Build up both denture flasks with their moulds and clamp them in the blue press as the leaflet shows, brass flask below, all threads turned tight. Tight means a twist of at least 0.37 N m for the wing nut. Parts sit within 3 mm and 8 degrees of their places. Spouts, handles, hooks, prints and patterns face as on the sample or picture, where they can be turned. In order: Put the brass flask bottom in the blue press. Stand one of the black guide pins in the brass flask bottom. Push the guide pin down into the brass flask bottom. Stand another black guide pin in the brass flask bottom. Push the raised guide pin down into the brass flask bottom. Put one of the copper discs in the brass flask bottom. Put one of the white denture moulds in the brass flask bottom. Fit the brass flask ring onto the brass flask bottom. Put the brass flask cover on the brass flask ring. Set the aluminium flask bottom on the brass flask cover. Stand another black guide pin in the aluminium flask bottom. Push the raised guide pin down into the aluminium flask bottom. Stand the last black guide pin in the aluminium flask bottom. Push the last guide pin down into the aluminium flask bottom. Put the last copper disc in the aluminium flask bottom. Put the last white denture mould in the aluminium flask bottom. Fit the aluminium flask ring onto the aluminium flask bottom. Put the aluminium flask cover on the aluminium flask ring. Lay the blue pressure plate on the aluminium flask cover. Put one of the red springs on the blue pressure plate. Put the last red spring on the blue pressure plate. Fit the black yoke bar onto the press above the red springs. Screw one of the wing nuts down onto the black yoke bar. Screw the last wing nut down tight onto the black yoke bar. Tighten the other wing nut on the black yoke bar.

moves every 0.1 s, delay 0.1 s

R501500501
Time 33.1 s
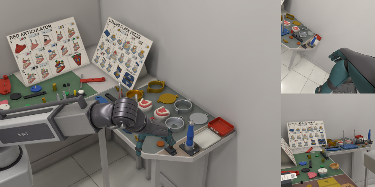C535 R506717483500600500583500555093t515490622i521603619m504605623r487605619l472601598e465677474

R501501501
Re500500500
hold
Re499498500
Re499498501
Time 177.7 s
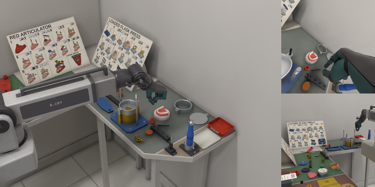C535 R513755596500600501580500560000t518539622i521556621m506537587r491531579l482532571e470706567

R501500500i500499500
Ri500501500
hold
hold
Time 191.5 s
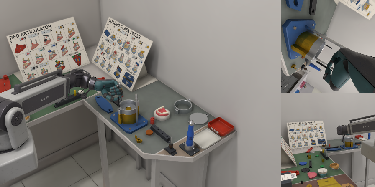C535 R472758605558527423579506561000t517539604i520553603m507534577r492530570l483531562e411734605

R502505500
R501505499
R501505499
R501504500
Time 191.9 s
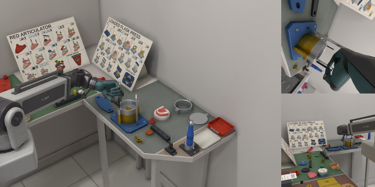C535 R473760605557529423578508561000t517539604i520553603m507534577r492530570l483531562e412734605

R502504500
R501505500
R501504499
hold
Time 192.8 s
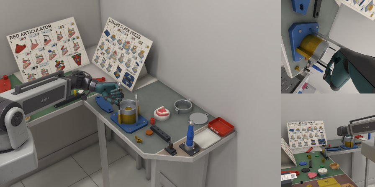C535 R473762605557529423578508561000t517539604i520553603m507534577r492530570l483531562e412736605

hold
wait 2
Rt500502498i500499499r499500500l500500501
Rt500501500i500499500r499500500l500500501
Rt500499500i500501500r500500499l501500500
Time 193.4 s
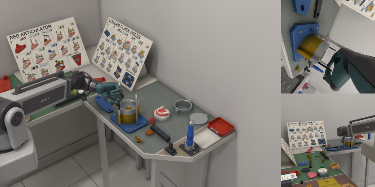C535 R472763605557529423578508561000t517539604i520553603m507534577r492530570l482531562e412736605

Rr501500500l501500500
Rt500498500i500501500
Rt500497500i499504501m500500502r500500502l500500502
Rt500494500i498508501m500501505r499501503l500500504
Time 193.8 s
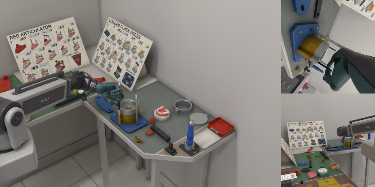C535 R472763605557529423578508561000t517538604i520554603m507534577r492530570l482531562e412736605

Rt500491502i498510502m499502507l500500505
Ri499508501m499501505r500501503
Rt500497500m500501503r500501503l501501502
Rm500501503r500501503l501501502
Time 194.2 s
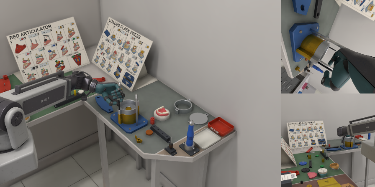C535 R472763605557529423578508561006t517529605i518564605m506535584r492531575l482531567e412736605

Rt500501499l500501502
Rr500500502l500501502
Rl500501502
Rl500501502
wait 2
R499497502501501500500
R497494504502502501500
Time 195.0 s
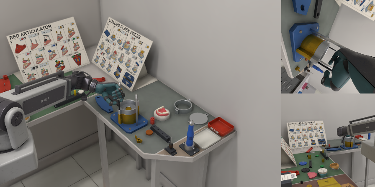C535 R472763605557529423579508561006t517530604i518566605m506536587r491531578l482532570e412736605

R495490505504504501500
R494485504507506502500
R494481501509508502500
R494479499510509502500
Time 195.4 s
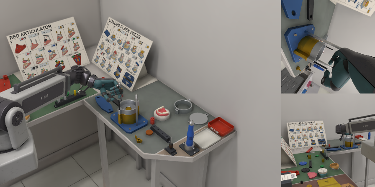C535 R469758607551536422582505557006t517530604i518566605m506536587r492531578l482532570e411732608

R495479498509509502500
R495481498508509502500
R498489498505506501500
R500496499
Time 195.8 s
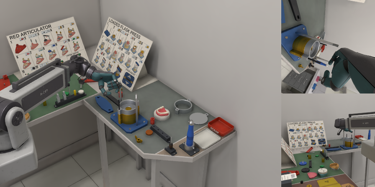C535 R466750606540547422589500546006t517530604i518566605m506536587r492531578l482532570e411722609

hold
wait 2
Rt501497503i499504505
Rt501489510i497516513
Rt500474517i497529514
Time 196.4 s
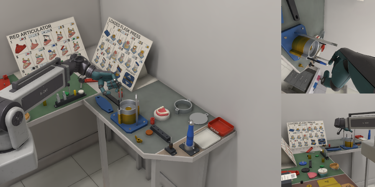C535 R466750606540548422589500545009t518528606i517568608m506536587r492531578l482532570e411720610

Rt498467514i499529508
Rt498473507i500522501
Rt499484501
hold
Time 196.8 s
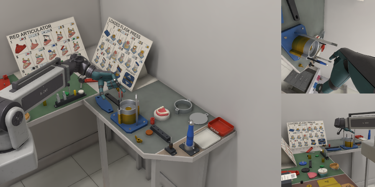C535 R466750606540548422589500545060t516494622i515601619m506536587r492531578l482532570e411721610

Rt499497500
R502500499501501501500t498502500i500498501
R502499499503503502500t499506500i500495502
R503498500505505502500t499509500i500493502
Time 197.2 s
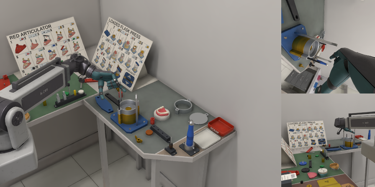C535 R466750606539549422590500544063t515492622i515602619m506536587r492531578l482532570e411720610

R504497499507508503500t500510500i500491503
R505497499509510504500t500511499i500490502
R505496499510512504500t500511500i500491502
R505496499512513504500t500511500i500491501
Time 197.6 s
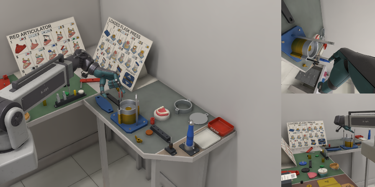C535 R467749606527559424594500533045t515504622i515591622m506536587r492531578l482532570e415716611

R505496498513514504500t500508500i500492501
R505495498513514503500t500506500i500491501
R505496498512514502500t500504500i500490500
R505496498513514502500t500504500i500489500
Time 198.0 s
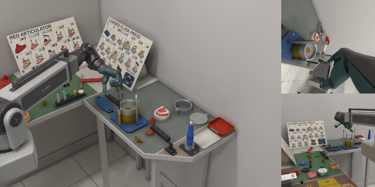C535 R468748606509573432599500514030t515514622i515581623m506536587r492531578l482532570e422710613

R505497498513514501500t500505500
R505496497513514500500t500507500i500495500
R504497497513513500500t500507500
R504497497513514499500t500499499i500495499
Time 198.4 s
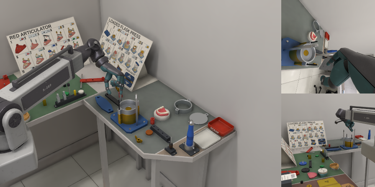C535 R468747606496585447600501494018t515521622i515571623m506536587r492531578l482532570e428705611

R504498498513514498500t501515495i502479495m500499497r500499497l501500498
R504498498512514498500t500502500i499500500m500501500r500500499l501500500
R504498497512514497500t500506499i500499500m500501500
R503499497512514497500t502517495i502487496m500499498r500499497l501499498
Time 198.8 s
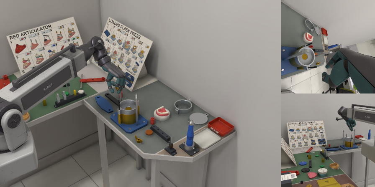C535 R469746606489593465596501474006t515528620i516562622m506536586r492531577l482532569e432701608

R503500497513514496500t500501500i500502500m500500501r499500500l500500501
R503500497512513495500t499493503i499510502r500500501
R503501497512513494500t499488504
R502503498511514494500
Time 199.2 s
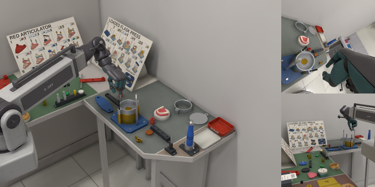C535 R470746605491598484589501455007t515529621i516565623m506536587r491531578l482532570e433699604

R502506498510514494500t500498500
R502510498509512494500
R502514498506507496500
R501516499503503498500
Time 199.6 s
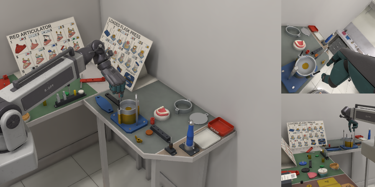C535 R471750605498600500580501440012t515526622i515569623m506537587r492531578l482532570e432701601

R501511500
hold
hold
R501500499
R501501501
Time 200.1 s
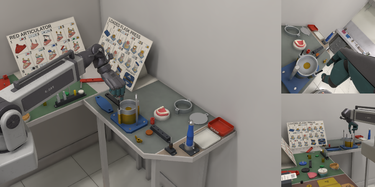C535 R471753605499600501579501438012t515526622i515569623m506537587r492531578l482532570e431704600

R501503508500501500500
R500506515500501499500
R500512514
R501519509
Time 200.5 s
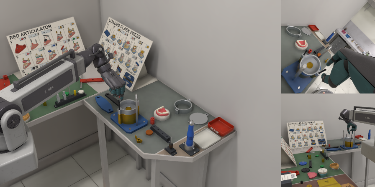C535 R470755609500600501578500438012t515526622i515569623m506537587r492531578l482532570e431706603

R501521504
R501519501
R501511499
hold
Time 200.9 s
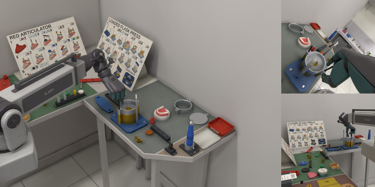C535 R470763611500600501578500438012t515526622i515569623m506537587r492531578l482532570e431712606

hold
R501500500
hold
R501502500
R501504500
R502504499
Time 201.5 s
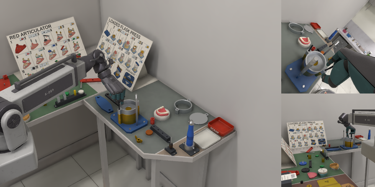C535 R470764611500600501578500438012t515526622i515569623m506537587r492531578l482532570e431713605

R502503499
R501504498
R501505499
R501505499
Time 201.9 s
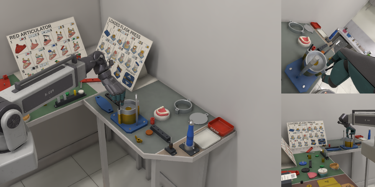C535 R471765610500600501578500438012t515526622i515569623m506536586r492531578l482532570e431714605

R502506500m500500501
R501507500
R501508499
R501507499
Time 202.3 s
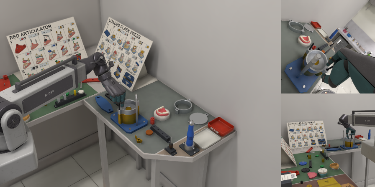C535 R471767610500600501578500438012t515526622i515569623m506536586r492531578l482532570e431716605

R501507500m500500502
R501508500
R501510500
R501512500
